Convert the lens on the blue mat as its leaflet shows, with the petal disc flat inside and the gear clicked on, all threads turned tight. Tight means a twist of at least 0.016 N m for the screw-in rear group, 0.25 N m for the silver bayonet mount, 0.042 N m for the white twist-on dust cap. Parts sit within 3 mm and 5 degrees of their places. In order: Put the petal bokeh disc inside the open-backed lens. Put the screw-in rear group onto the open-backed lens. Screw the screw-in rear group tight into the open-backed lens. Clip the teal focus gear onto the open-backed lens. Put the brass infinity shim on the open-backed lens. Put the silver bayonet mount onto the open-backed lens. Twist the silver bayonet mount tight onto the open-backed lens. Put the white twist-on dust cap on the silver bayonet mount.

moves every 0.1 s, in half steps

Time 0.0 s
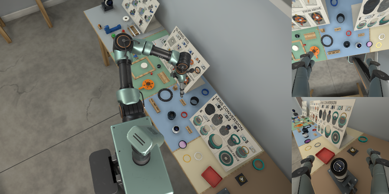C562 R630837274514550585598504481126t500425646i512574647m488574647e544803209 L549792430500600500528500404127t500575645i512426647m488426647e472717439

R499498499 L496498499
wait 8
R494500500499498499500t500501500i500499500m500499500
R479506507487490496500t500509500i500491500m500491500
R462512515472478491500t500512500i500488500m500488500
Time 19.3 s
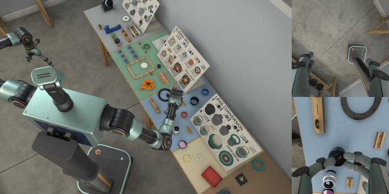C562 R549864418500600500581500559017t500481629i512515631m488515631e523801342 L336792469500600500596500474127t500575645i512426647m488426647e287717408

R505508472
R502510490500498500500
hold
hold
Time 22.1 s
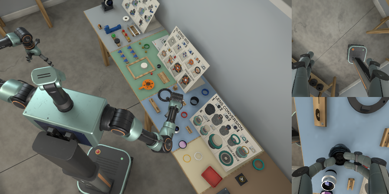C562 R549868415500600500579500561017t500481630i512515631m488515631e523801341 L336792469500600500597500474127t500575645i512426647m488426647e287717408

Rt500497500i500503500m500503500
Ri500505500m500505500
Rt500499500
hold
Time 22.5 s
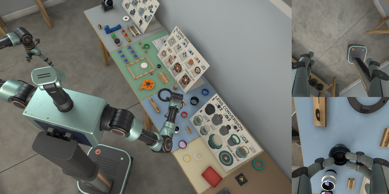C562 R549868415500600500579500561024t500478630i512519631m488520631e523801341 L336792469500600500596500474127t500575645i512426647m488426647e287717408

hold
R500490498t500501500
R499472498
R499466498
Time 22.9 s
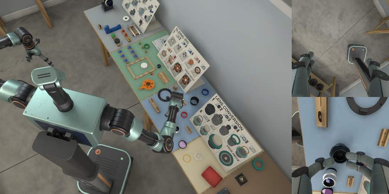C562 R549865415500600500579500561024t500479630i512520631m488520631e524800340 L336792469500600500596500474127t500575645i512426647m488426647e287717408

R501474496
R501484496
hold
R500498498
hold
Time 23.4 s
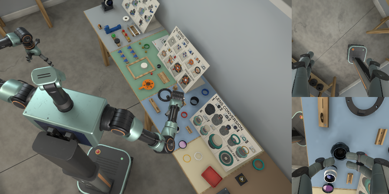C562 R549862415500600500579500561024t500479630i512520631m488520631e526798339 L336792469500600500596500474127t500575645i512426647m488426647e287717408

hold
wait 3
R492492508505490495500t500492500i500508500m500508500
R480486522510480492500t500491501i500509500m500509500
R469480534516470487500
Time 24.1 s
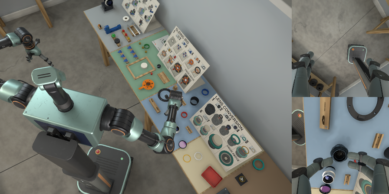C562 R547860417503600503574496567035t500473630i512525631m488526631e525799339 L336792469500600500596500474127t500575645i512426647m488426647e287717408

R461476542519462482500t500496500
R455474549520456478500t500499499
R454476554518452478500
R450482560512448478500
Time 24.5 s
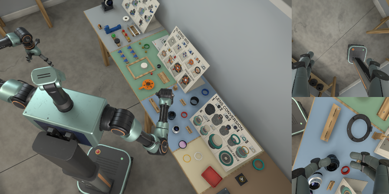C562 R538855429514597520547476585042t500470630i512529631m488529631e516805339 L336792469500600500597500474127t500575645i512426647m488426647e287717408

R449486564507448481500
R452490562503450486500
R453494558501450488500
R462498546498458491500
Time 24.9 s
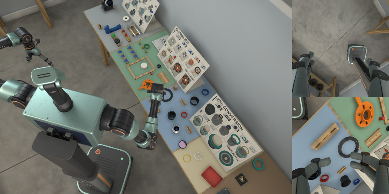C562 R528853443516594529508470595042t500470629i512529631m488529631e502813350 L336792469500600500596500474127t500575645i512426647m488426647e288717408

R473498533498470493500
R485498521499482496500
R491498510500490498500
hold
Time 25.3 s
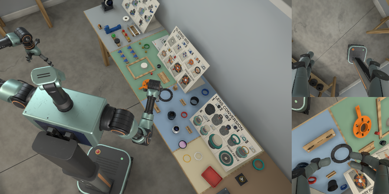C562 R523853448515594530492471595042t500470629i512529631m488529631e497814355 L336792469500600500596500474127t500575645i512426647m488426647e287717408

R500498498
hold
hold
B503500500
B511499500
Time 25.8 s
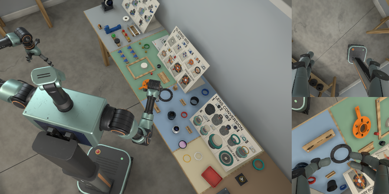C562 R523853449515594530491471595042t500470629i512529631m488529631e497814356 L336792469500600500596500474127t500575645i512426647m488426647e288717408

B522498500
R503502505 B534497500
B544497500
B551497500
